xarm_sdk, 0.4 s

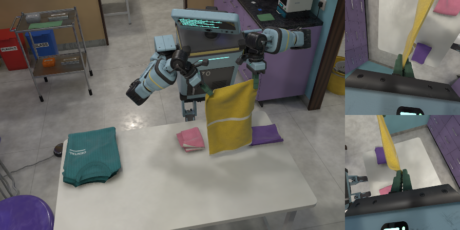R 474 -103 1254, 21 61 -76, 98 -14 16, 4. L 470 112 1254, 25 1 -97, -97 0 -25, 3. Base. Camera 1656 -416 2172, -75 9 -65, 15 99 -5
right.set_servo_cartesian([473.9, -103.0, 1253.7, 168.4, -39.0, 89.2])
right.set_gripper_position(31)
left.set_servo_cartesian([470.2, 111.9, 1253.6, -165.5, 0.3, -89.7])
left.set_gripper_position(26)
base.move(0.0, 0.0, 0.0)

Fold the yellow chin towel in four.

right.set_servo_cartesian([487.9, -105.6, 1209.7, 168.5, -38.0, 89.0])
right.set_gripper_position(0)
left.set_servo_cartesian([483.8, 113.8, 1210.5, -166.0, 0.3, -90.2])
left.set_gripper_position(20)
base.move(0.0, -0.2, 0.0)
